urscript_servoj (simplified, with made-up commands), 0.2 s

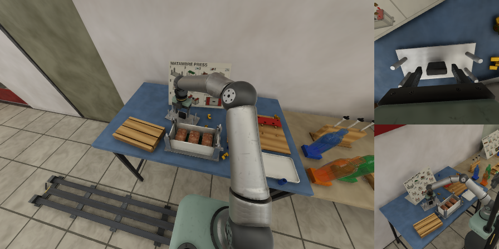R joints -11 50 36 74 -29 66 62, 577 325 868, -1 0 -100, -23 -97 0, 76. Torso joints 440. Base. Head 12 50. Camera 8 167 1448, 63 14 -76, 22 -98 0
servoj([-0.1899, 0.8738, 0.6260, 1.2861, -0.5140, 1.1474, 1.0857])
rq_move(79)
set_torso([0.440])
set_base([0.000, 0.000, 0.0000])
set_head([0.2168, 0.8651])

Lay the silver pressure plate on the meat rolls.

servoj([-0.1800, 0.9019, 0.6416, 1.3023, -0.5490, 1.1182, 1.1085])
set_torso([0.442])
set_base([0.000, 0.000, -0.0002])
